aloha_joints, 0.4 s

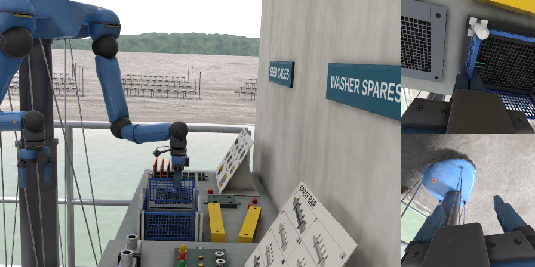R joints 0 -46 143 0 -97 0, 165 -216 995, 0 0 -100, 0 -100 0, 94. L joints -2 11 91 0 -102 38, 502 201 952, -1 0 -100, 59 -80 0, 9. Torso joints 831. Base. Camera 1493 -1158 1459, -54 83 -17, 83 55 4
[-0.034, 0.191, 1.588, -0.001, -1.786, 0.670, 0.09, -0.001, -0.802, 2.496, 0.000, -1.693, 0.001, 1.00, 0.831, 0.000, 0.000, 0.000]

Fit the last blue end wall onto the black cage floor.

[-0.033, 0.184, 1.463, 0.000, -1.650, 0.669, 0.00, -0.001, -0.802, 2.495, 0.000, -1.694, 0.001, 1.00, 0.831, 0.000, 0.000, 0.000]
